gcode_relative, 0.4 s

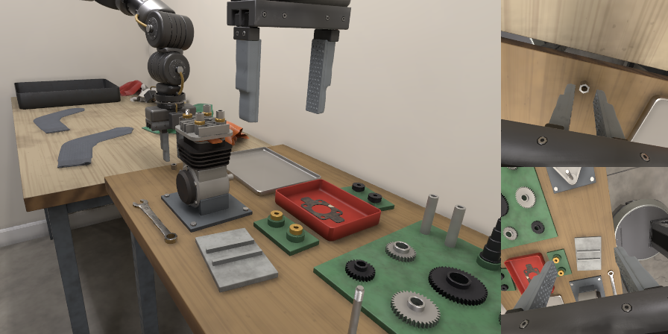R 444 -298 266, 0 0 -100, -100 -6 0, 76. L 483 211 38, 0 0 -100, 100 6 0, 26. Base. Camera 235 -590 339, 47 80 -37, 87 -49 3

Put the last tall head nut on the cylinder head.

T2 G91 G1 X-0.5 Y0.1 Z-19.2
